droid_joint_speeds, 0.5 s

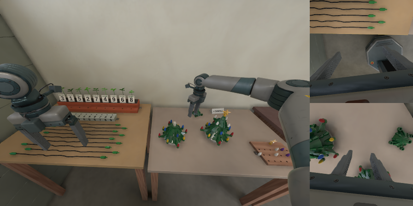R joints 99 46 -106 84 97 -80 8, 679 -357 872, 0 0 -100, 47 -88 0, 55. L joints 137 60 -123 134 112 -82 66, 416 301 1014, 0 0 -100, 0 -100 0, 128. Torso joints 631. Base. Camera 142 -11 1373, 81 -10 -58, -12 -99 0

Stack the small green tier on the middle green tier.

[-0.07, -0.06, 0.01, -0.36, 0.03, 0.01, 0.42, 0.57, 0.00, 0.00, 0.00, 0.00, 0.00, 0.00, 0.00, 0.00, 0.000, 0.000, 0.000, 0.000]
